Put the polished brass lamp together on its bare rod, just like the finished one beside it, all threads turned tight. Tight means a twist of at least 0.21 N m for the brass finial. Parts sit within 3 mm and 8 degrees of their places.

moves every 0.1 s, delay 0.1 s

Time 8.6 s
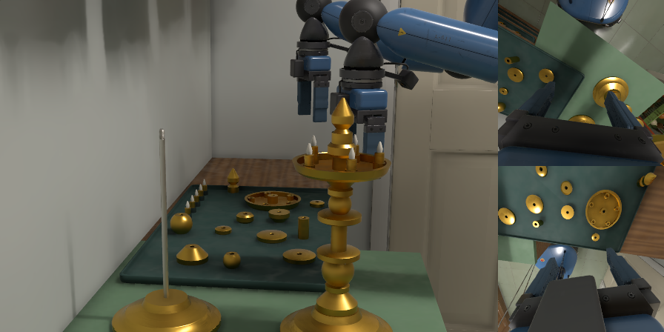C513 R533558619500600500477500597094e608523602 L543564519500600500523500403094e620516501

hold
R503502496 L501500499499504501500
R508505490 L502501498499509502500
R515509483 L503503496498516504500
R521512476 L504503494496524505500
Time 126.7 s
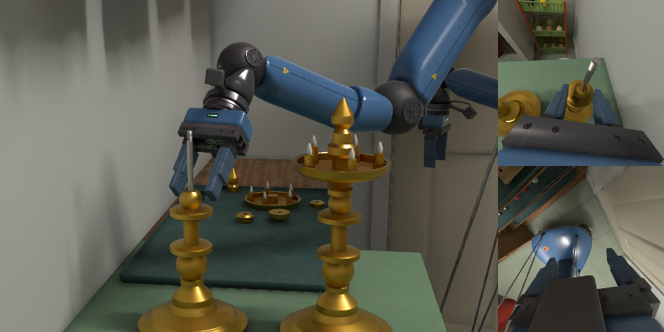C513 R623600699500600500549500587094e692555660 L481563488471571435409500541046e567545560

L520500550500508500500
L521508555500510500500
L522514556500512500500
L522516556500513500500
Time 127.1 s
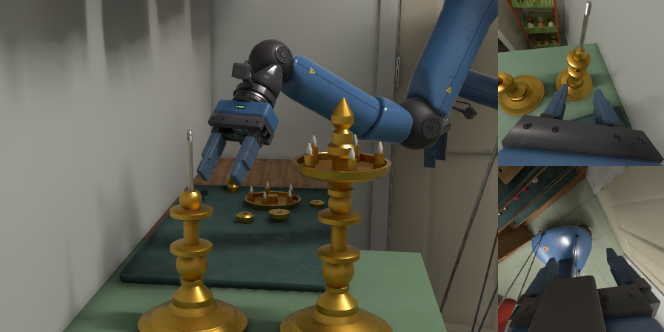C513 R623601699500600500549500587094e692555660 L489564509463570439414500552054e578552568

L521517557500514500500
L521517557500515499500
L521517557500516499500
L522516558501517500500
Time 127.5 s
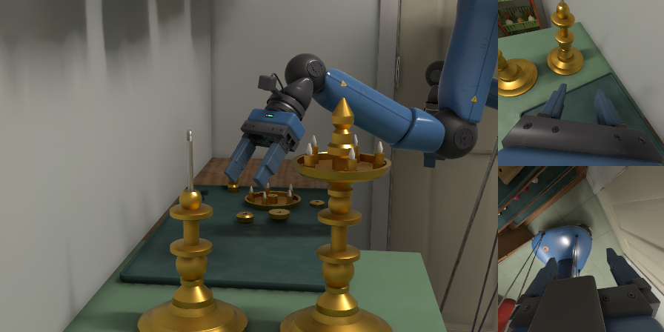C513 R623600699500600500549500587094e692555660 L500572537450571450430501571054e602560580

L522517558501517500500
L521517558500517500500
L521517559500518500500
L522517559501518500500
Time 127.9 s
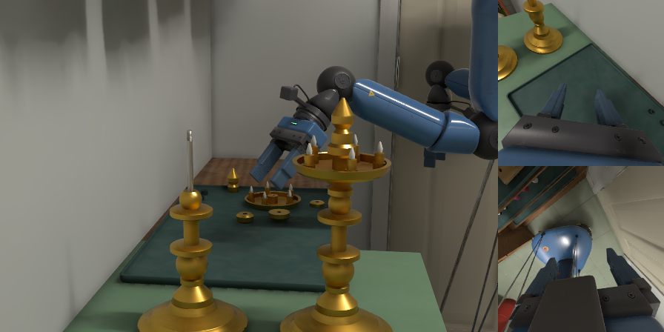C513 R623600699500600500549500587094e692555660 L508578559440570462447501585054e617560582

L522517559501518500500
L522517559500517500500
L522517559500517500500
L522517559501517500500
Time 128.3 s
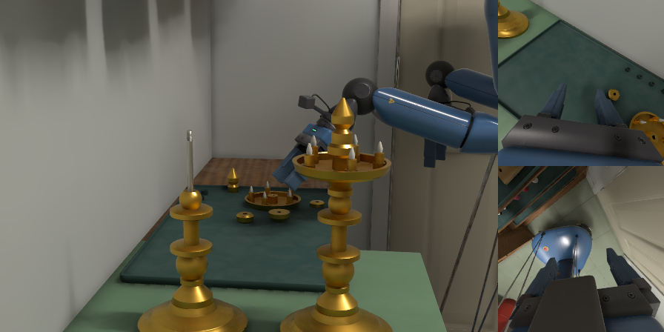C513 R623600699500600500549500587094e692555660 L517585585432570478470501595054e632558577

L523518559501516499500
L523518559501516499500
L523517559501515500500
L522517559501513500500
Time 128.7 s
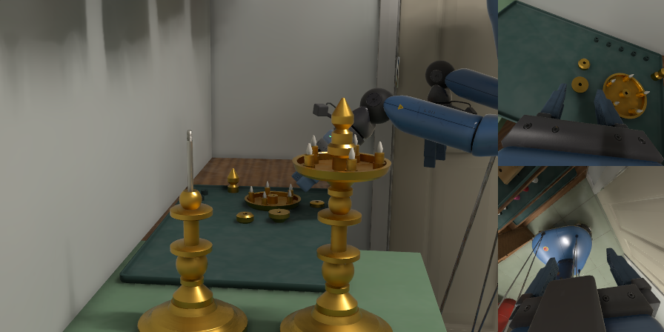C513 R623600699500600500549500587094e692555660 L527592610429571495493500600054e634556567

L520515553500511500500
L517513545500509499500
L513510533501506499500
L508506521501504500500
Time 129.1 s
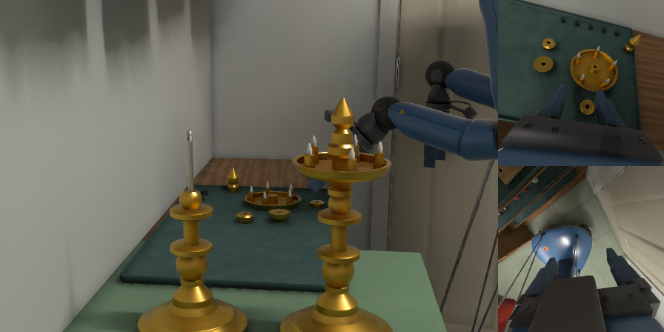C513 R623601699500600500549500587094e692555660 L535598631429571505508501600054e626557564

L504504510
hold
L500500501
hold
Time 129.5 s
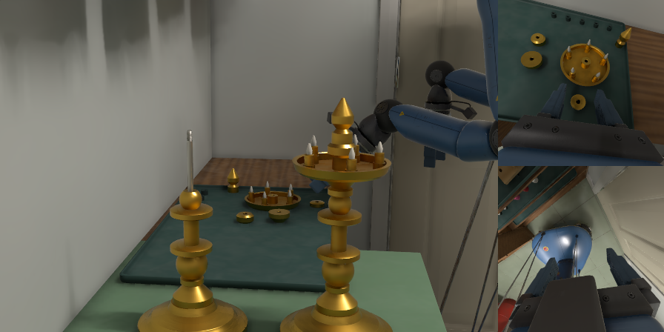C513 R623600699500600500549500587094e692555660 L537600635429570507510500599054e624558565

hold
hold
L501509500
L501519499
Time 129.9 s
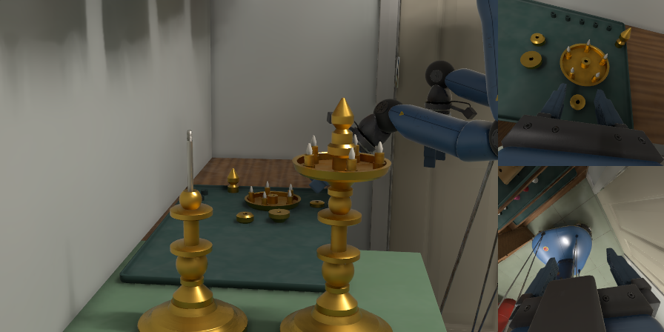C513 R623601699500600500549500587094e692555660 L537600635429570507510500599054e623558565

L500521499
L500518500
L500510500
L500503500
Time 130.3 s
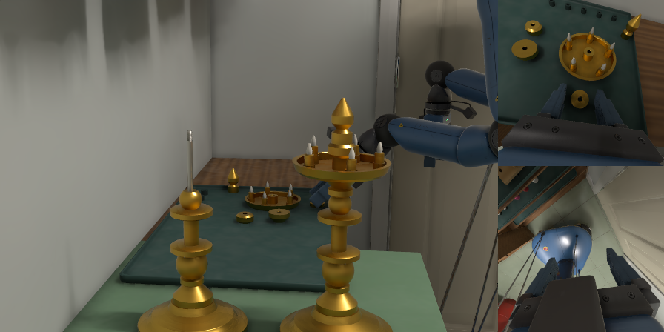C513 R623600699500600500549500587094e692555660 L537609635429570507510500599054e623558565

hold
L500500500500500499468
hold
L500500500
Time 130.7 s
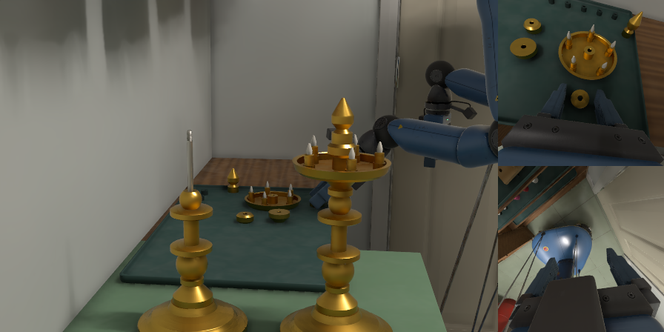C513 R623600699500600500549500587094e692555660 L537609635430571507510500599054e623558566

hold
hold
hold
hold
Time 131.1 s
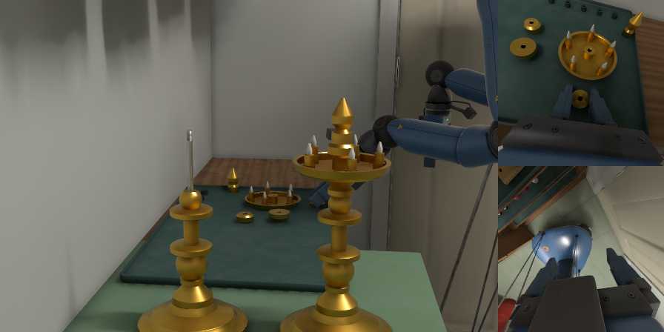C513 R623600699500600500549500587094e692555660 L537609635430571507510500599032e623558566

hold
hold
hold
L500490500
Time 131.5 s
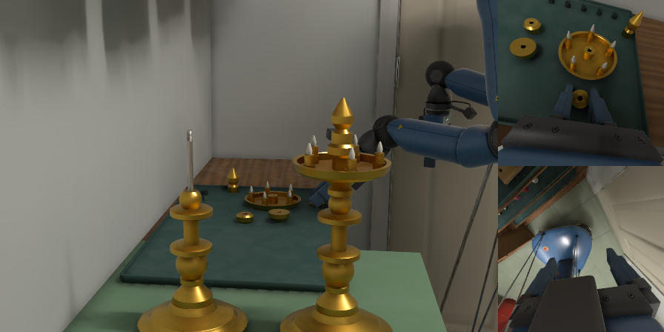C513 R623601699500600500549500587094e692555660 L537609635430571507510500599032e623558566

L500478499
L497466493500498500500
L494460484500496501500
L488463468500493501500
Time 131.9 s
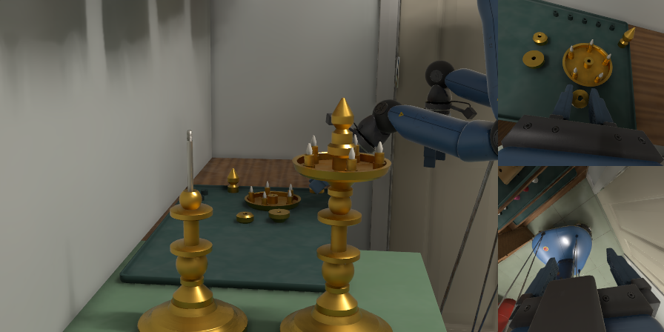C513 R623601699500600500549500587094e692555660 L536598633430571506509500600032e624558565

L481469454500490500500
L478473445500488500500
L477475442499486501500
L477476441499485501500
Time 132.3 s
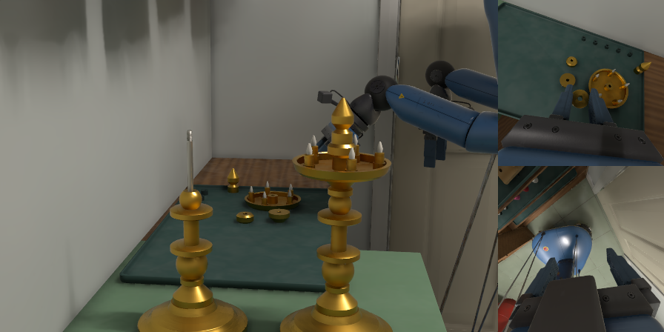C513 R623600699500600500549500587094e692555660 L528584612430571496493499600032e631557566

L477476441499484500500
L477476441499484500500
L476475441500483501500
L476476441500483500500
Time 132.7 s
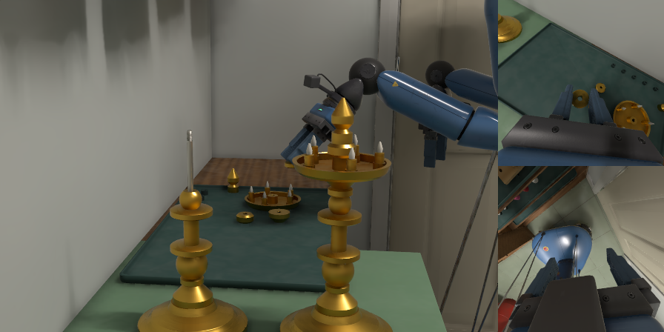C513 R623601699500600500549500587094e692555660 L518574586433571480471500596032e631558575

L477476440499482500500
L477476440499482500500
L477475441499482500500
L477475441499482500500
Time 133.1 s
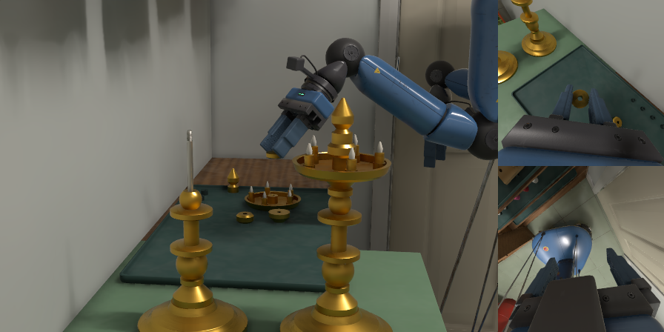C513 R623600699500600500549500587094e692555660 L507562557442571461444500583032e611560582

L477475441499482500500
L477476441500483500500
L477476442500484501500
L477475442499484501500
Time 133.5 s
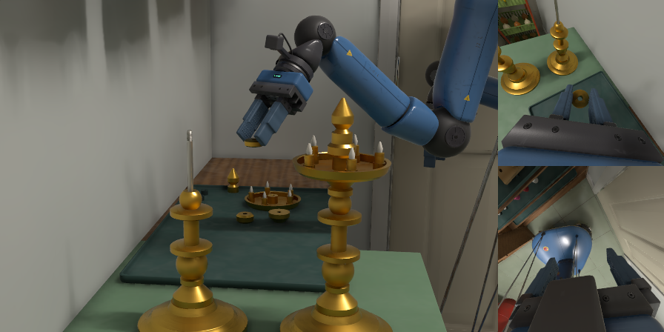C513 R623601699500600500549500587094e692555660 L499553535452571449427500569032e594558578

L478475442499485500500
L477475442500486500500
L478475443500487500500
L480477448499489500500
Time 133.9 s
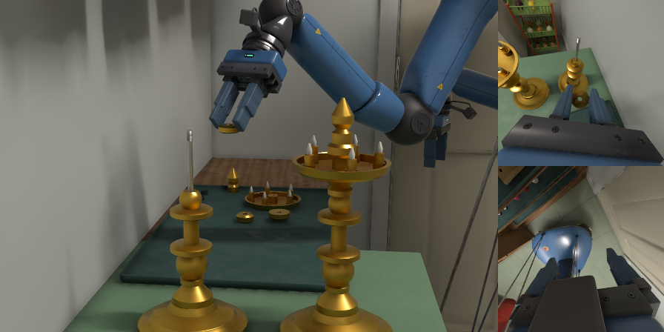C513 R623601699500600500549500587094e692555660 L489541506466571439413500549032e568547565

L482480456499491501500
L487485468500494501500
L491490479500496500500
L495495490
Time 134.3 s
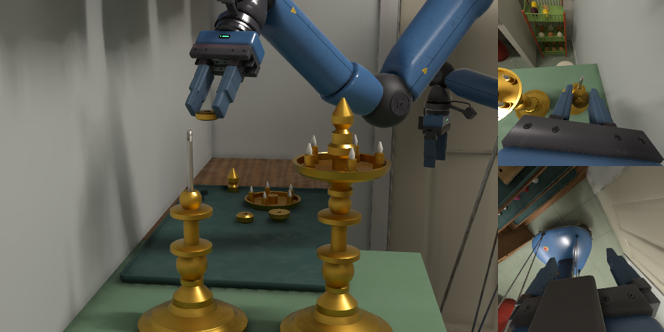C513 R623600699500600500549500587094e692555660 L483536492471571436409500541032e560540558

L498497498
hold
hold
hold
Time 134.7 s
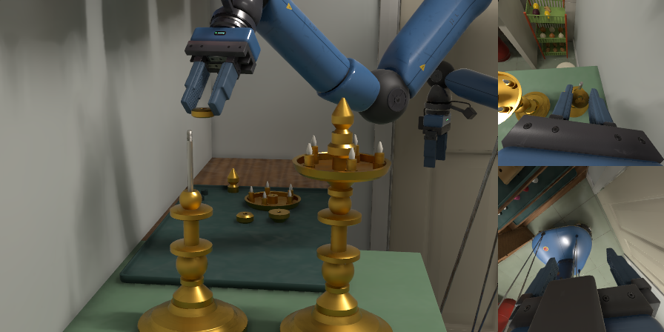C513 R623601699500600500549500587094e692555660 L482535490472571435408500540032e558538556

hold
L496500491
L492500483
L491500481
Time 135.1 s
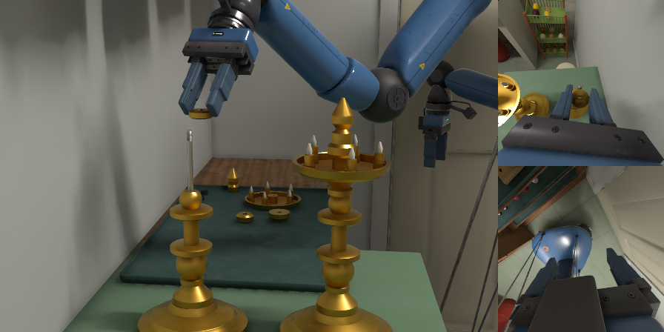C513 R623601699500600500549500587094e692555660 L481535487472571435408500540032e557536555

L492502483
L495504489
L498505495
L500505498
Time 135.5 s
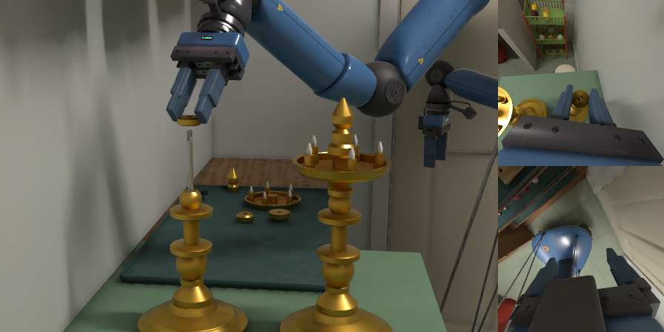C513 R623600699500600500549500587094e692555660 L478537482472571435408500540032e556534552

L501505500
L500505500
L500506500
L500510500
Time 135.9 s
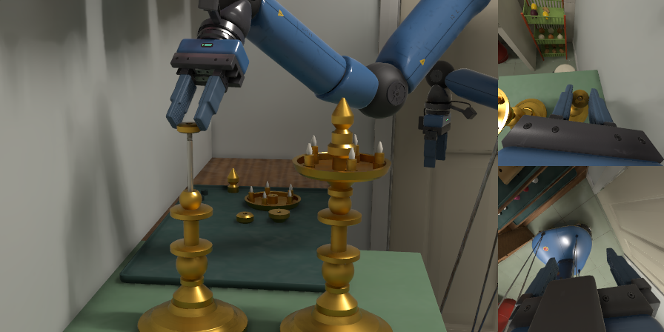C513 R623600699500600500549500587094e692555660 L478539481472571435408500540032e557535552

L500515501
L500522501
L501528500
L501530500
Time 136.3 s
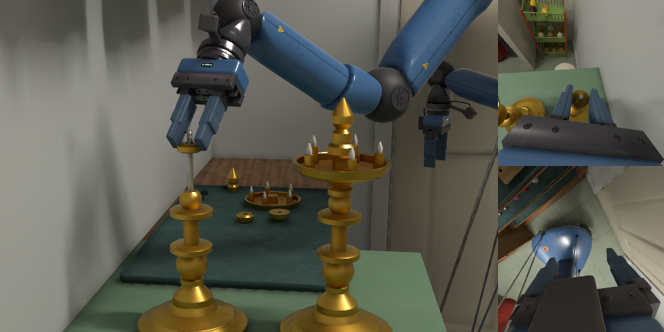C513 R623600699500600500549500587094e692555660 L478549481472571435408500540032e560538554

L500527500
L500521500
L500513500500500500516
L501507501
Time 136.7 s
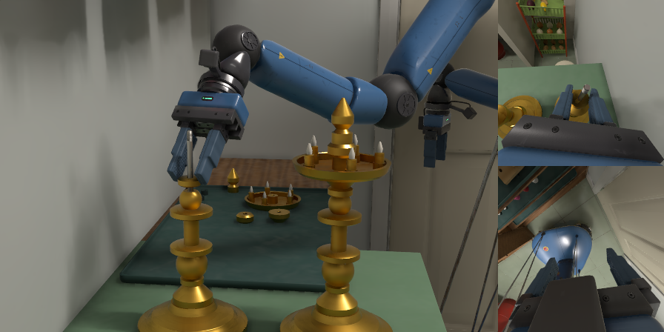C513 R623600699500600500549500587094e692555660 L478558481472571435408500540032e562540555

L500503501
L500500500
hold
hold
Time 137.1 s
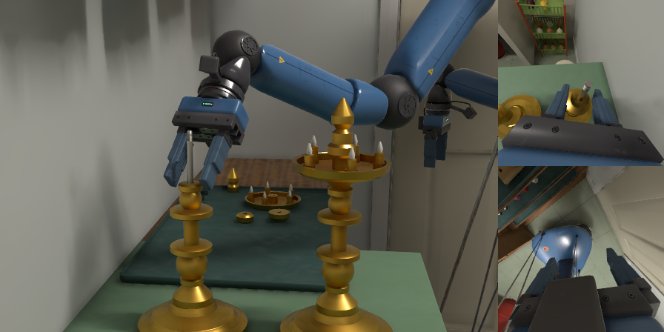C513 R623601699500600500549500587094e692555660 L478559481472571435408500540048e562541555

hold
hold
L504496508
L507492517
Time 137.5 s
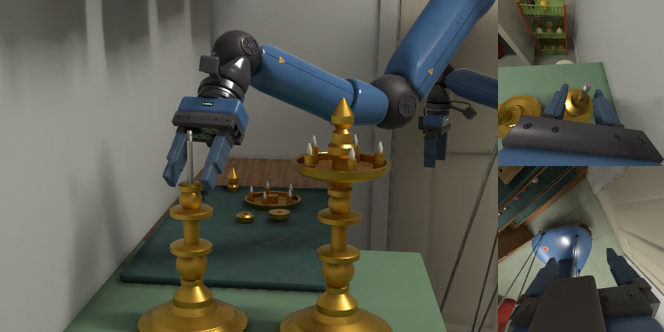C513 R623600699500600500549500587094e692555660 L479559483472571435408500540048e563541556

L512491529500502500500
L515493540500504500518
L516503548500507500500
L516513553500509500500
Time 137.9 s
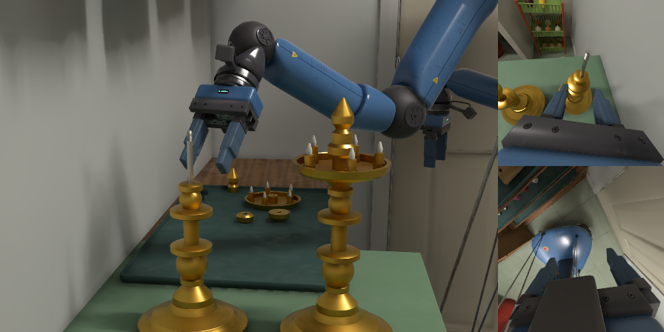C513 R623600699500600500549500587094e692555660 L484556496469571437410500544048e567546561

L516519555500510500500
L516522556500512500500
L515523556500513500500
L515523555500513500500
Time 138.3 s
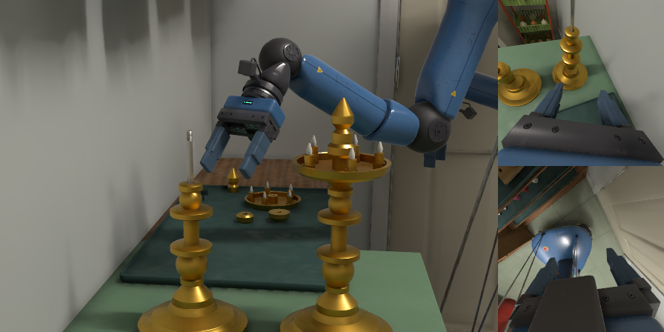C513 R623600699500600500549500587094e692555660 L491565520459571442419500558066e583555573

L515522555500514500500
L515523556500515500500
L515523556500515500500
L515523556501515500500
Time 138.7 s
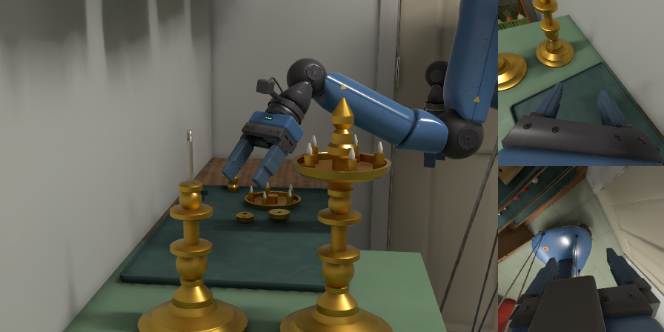C513 R623601699500600500549500587094e692555660 L498576548446570453435500576066e605560581

L515522555501514500500
L515522555500514500500
L515523556500514500500
L516523557501514500500
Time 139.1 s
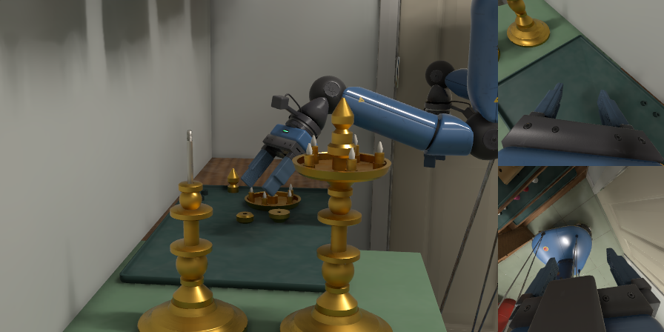C513 R623600699500600500549500587094e692555660 L504584569439570464450500586066e616560581

L516523557501513499500
L515523555500511500500
L513521549500509500500
L511517541501508500500
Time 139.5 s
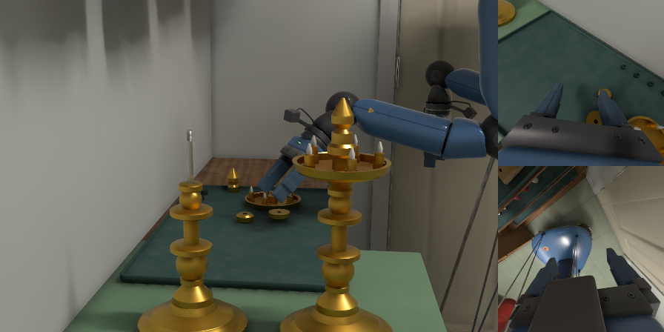C513 R623600699500600500549500587094e692555660 L511594593433570475466501594066e623559578

L508512530501506500500
L505508520
L502504510
hold
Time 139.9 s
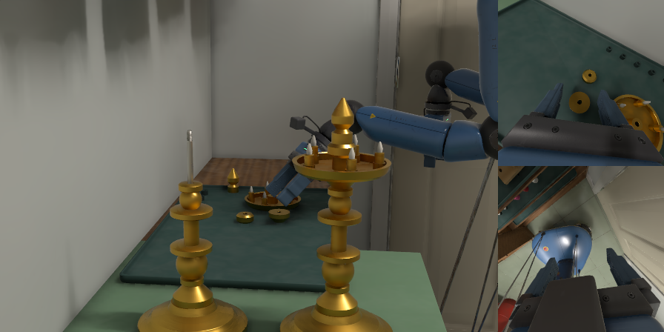C513 R623600699500600500549500587094e692555660 L514598605432570480472500596066e622559576

hold
L500500500
L500501500
L500510500
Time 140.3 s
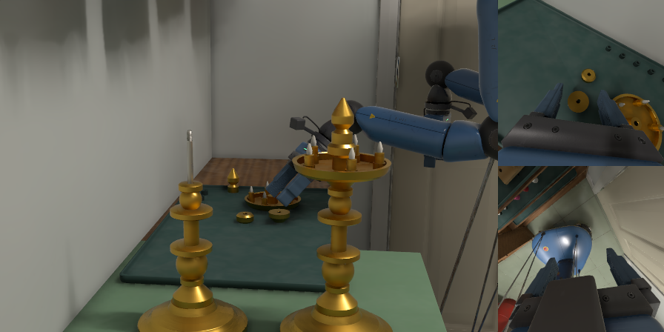C513 R623600699500600500549500587094e692555660 L514599605432570480472500596066e622559576

L500519500
L500521500500501500500
L500517500
L501510500
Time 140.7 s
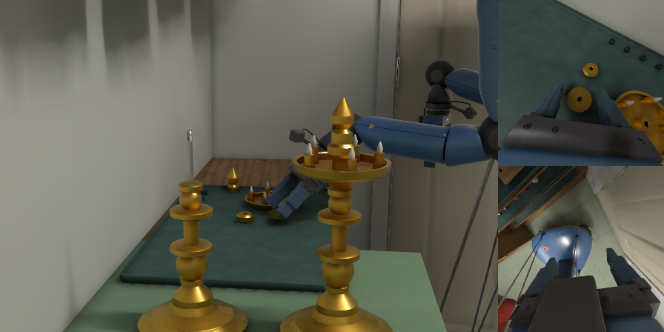C513 R623601699500600500549500587094e692555660 L513607605432570481473500596066e622559576

hold
L500500500
L500500500500500500468
hold
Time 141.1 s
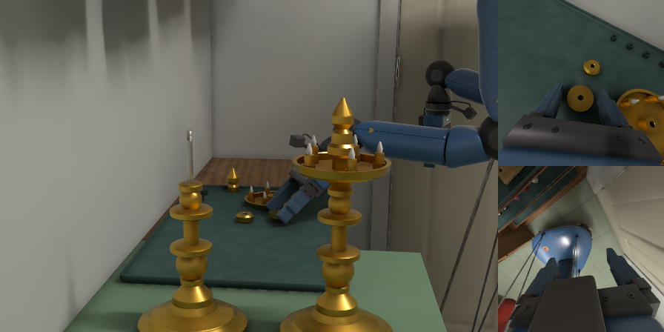C513 R623600699500600500549500587094e692555660 L514608605432570481473500596066e622559576

L500500500
hold
hold
hold
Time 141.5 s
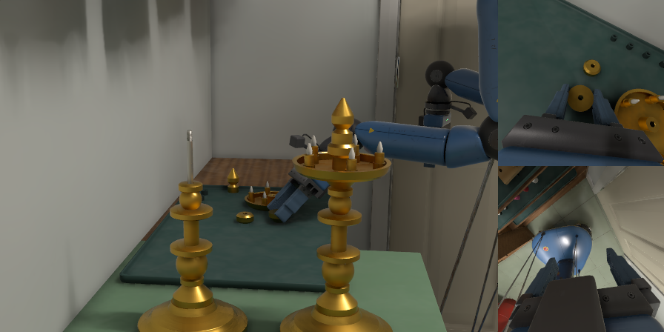C513 R623600699500600500549500587094e692555660 L514608605432570481473500596044e622559576

hold
hold
L500490500
L500478499
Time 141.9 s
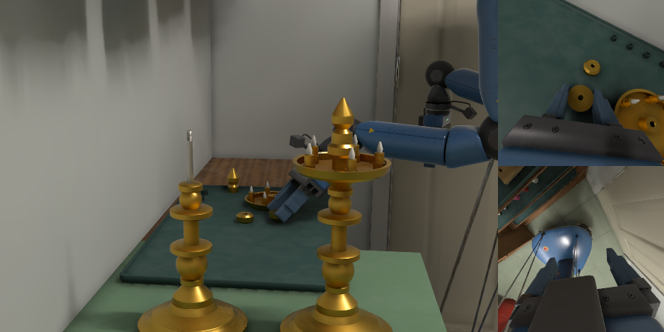C513 R623601699500600500549500587094e692555660 L514607605432571481473500596044e622559576

L498466493500498500500
L496458485500496500500
L491459470500493500500
L487464456500491500500
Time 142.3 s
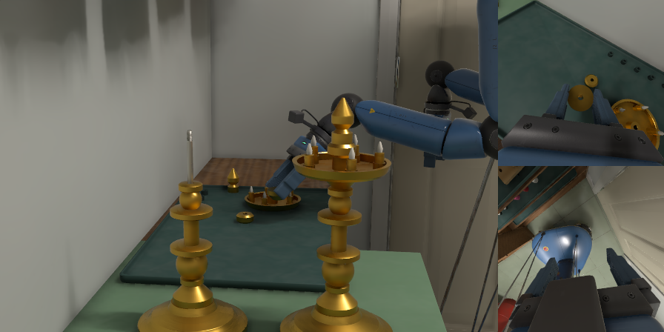C513 R623600699500600500549500587094e692555660 L512590598433571477467500595044e622559577

L485468447500489500500
L485469444499488500500
L484470443499487501500
L484470443499486501500
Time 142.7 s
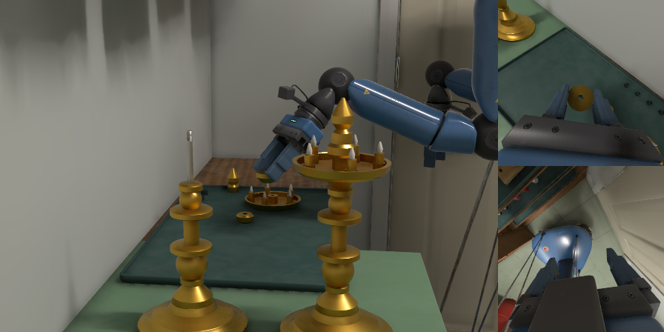C513 R623600699500600500549500587094e692555660 L506578577438571468454500589044e619560580

L484470444499486500500
L484470444500485500500
L485471443500485500500
L485470443499485500500
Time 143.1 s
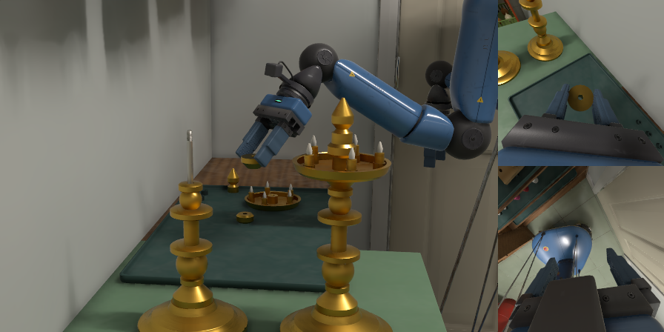C513 R623601699500600500549500587094e692555660 L499566553446571455436499577044e605560582

L484470443499485500500
L484470444499485500500
L485470444499486500500
L485470444500487500500
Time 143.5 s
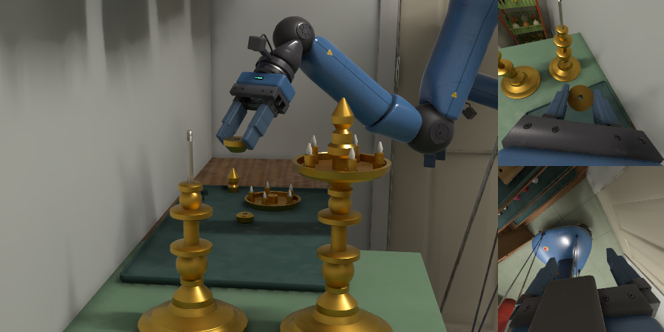C513 R623601699500600500549500587094e692555660 L492551525458571443419500559044e581554574

L484470445500488501500
L484470446499489501500
L487473451499490500500
L489476458500492500500
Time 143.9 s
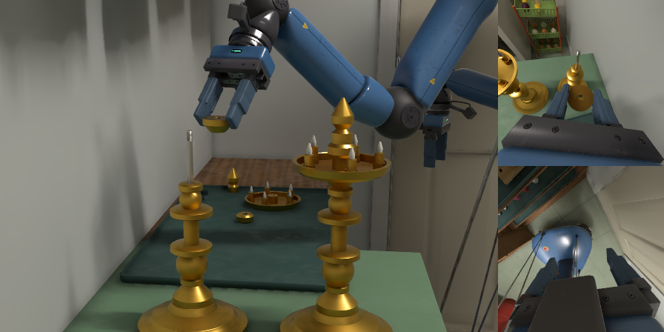C513 R623600699500600500549500587094e692555660 L486541503467571437411500546044e568547565

L491482470500495500500
L494488482
L497494491499499501500
hold
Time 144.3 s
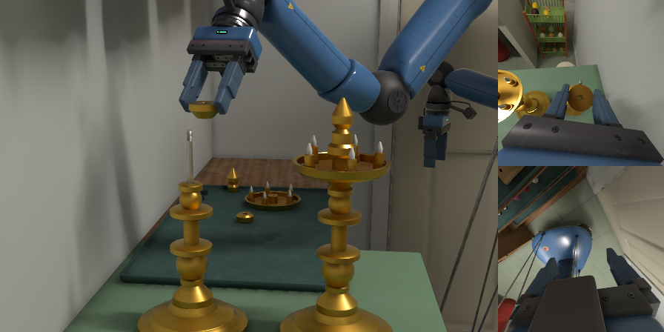C513 R623600699500600500549500587094e692555660 L483534491472571436409500540044e559539557

hold
hold
hold
hold
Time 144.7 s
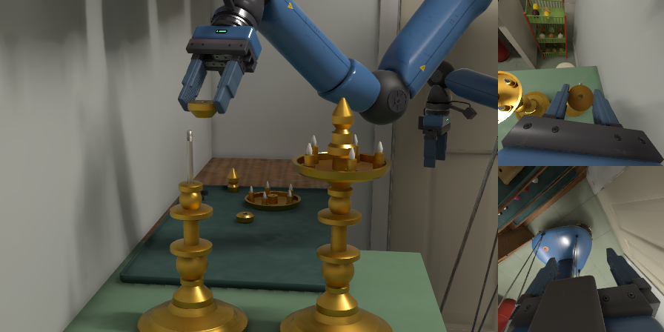C513 R623600699500600500549500587094e692555660 L483534491471571435408500540044e559539557

L496499491
L492499482
L491500479
L493501481500500500500
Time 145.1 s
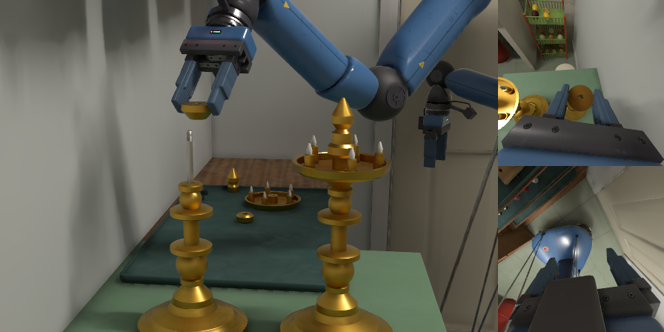C513 R623600699500600500549500587094e692555660 L480534485472571435408500540044e557536554

L495503488
L498504495
L500504499
L501504500
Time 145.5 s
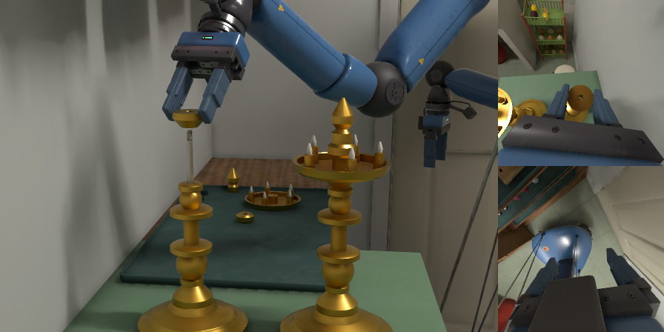C513 R623600699500600500549500587094e692555660 L478536481472571435408500540044e556535552

L501505500
L500505500
L500508500
L500513501
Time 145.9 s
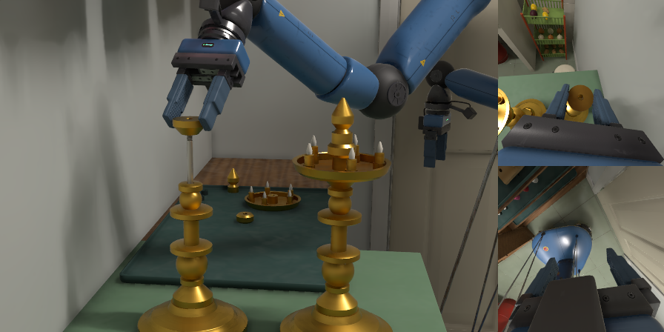C513 R623600699500600500549500587094e692555660 L478540481472571435408500540044e557536553

L501519501
L501523501
L501525500
L500523500
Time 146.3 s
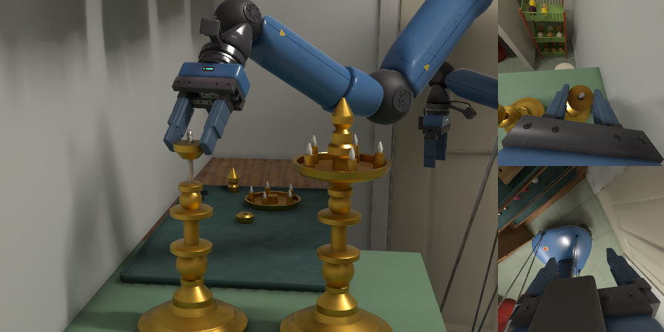C513 R623600699500600500549500587094e692555660 L478548481472571435408500540044e559538554

L500517501
L500511501500500500516
L501505501
L501501500
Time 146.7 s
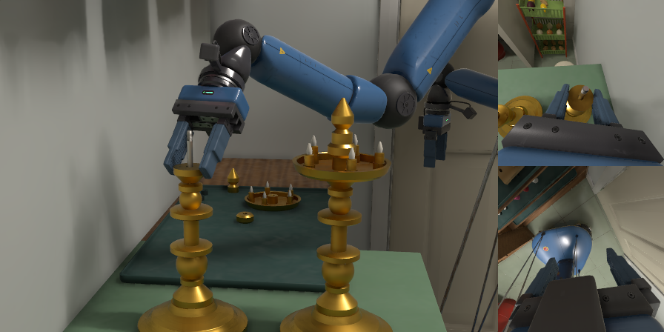C513 R623600699500600500549500587094e692555660 L478556481472571435408500540048e562540555

hold
hold
hold
L503497508
